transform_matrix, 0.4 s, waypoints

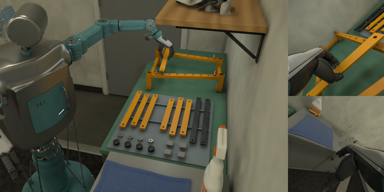R 401 -340 263, 0 0 -100, 98 -21 0, 96, tips 15 -12 123, 21 106 124, 4 106 125. L 349 755 149, 0 0 -100, -94 -34 0, 23, tips 15 -27 124, 24 -65 125, 6 -65 125. Base. Camera 1004 -555 852, -44 70 -57, 85 53 -1
right matrix: 0.207 0.978 0.001 0.401 0.978 -0.207 0.001 -0.340 0.002 0.001 -1.000 0.263; gripper: 0.096; thumb: 0.015 -0.012 0.123; index: 0.021 0.106 0.124; middle: 0.004 0.106 0.125
left matrix: 0.343 -0.939 0.005 0.349 -0.939 -0.343 0.000 0.755 0.002 -0.004 -1.000 0.149; gripper: 0.023; thumb: 0.015 -0.027 0.124; index: 0.024 -0.065 0.125; middle: 0.006 -0.065 0.125
base: 0.000 0.000 0.000

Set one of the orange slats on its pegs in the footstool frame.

right matrix: 0.207 0.978 0.002 0.401 0.978 -0.207 0.001 -0.340 0.002 0.002 -1.000 0.263
left matrix: 0.344 -0.939 0.005 0.349 -0.939 -0.344 0.001 0.755 0.001 -0.005 -1.000 0.140; gripper: 0.009; thumb: 0.017 -0.050 0.117; index: 0.022 -0.054 0.122; middle: 0.005 -0.054 0.121
